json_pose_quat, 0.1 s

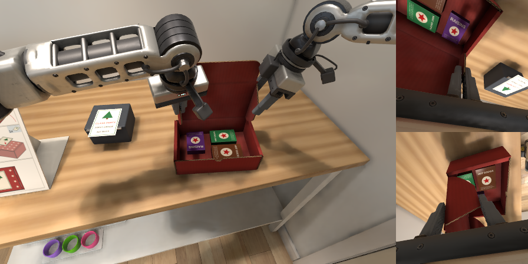R 492 -190 176, 19 32 -93, -98 12 -16, 61. L 484 8 169, 38 5 -92, -25 97 -5, 5. Base. Head -5 48. Camera 119 -7 484, 67 -6 -74, -9 -100 0
{"right": {"position": [0.492, -0.190, 0.176], "rotation": [0.181, -0.662, 0.725, 0.058], "gripper": 0.061}, "left": {"position": [0.484, 0.008, 0.169], "rotation": [0.195, -0.130, 0.972, 0.000], "gripper": 0.005}, "base": [0.000, 0.000, 0.000], "head": [-0.089, 0.839]}

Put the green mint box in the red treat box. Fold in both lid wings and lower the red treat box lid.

{"right": {"position": [0.475, -0.190, 0.168], "rotation": [0.232, -0.665, 0.710, 0.007], "gripper": 0.057}, "left": {"position": [0.469, 0.009, 0.158], "rotation": [0.267, -0.131, 0.955, -0.011], "gripper": 0.007}}
